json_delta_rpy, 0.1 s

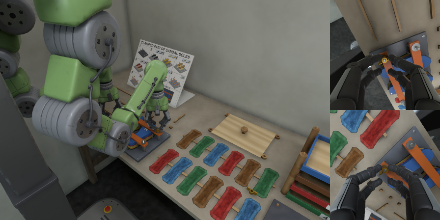R 373 -104 104, 0 0 -100, -73 68 0, 12, tips 19 -14 146, 18 14 147, -18 14 146, -18 -15 147. L 282 103 105, 0 0 -100, 93 -38 0, 12, tips 19 14 146, 18 -14 146, -18 -14 147, -18 15 146. Base. Camera -137 -621 709, 59 55 -59, 67 -74 -1

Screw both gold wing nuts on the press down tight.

{"right": {"position": {"x": 0.4, "y": 0.2, "z": 0.4}, "rotation": {"roll": 0.1, "pitch": 0.0, "yaw": 13.0}}, "left": {"position": {"x": -0.7, "y": -0.5, "z": -0.1}, "rotation": {"roll": -0.1, "pitch": -0.2, "yaw": 12.5}}}
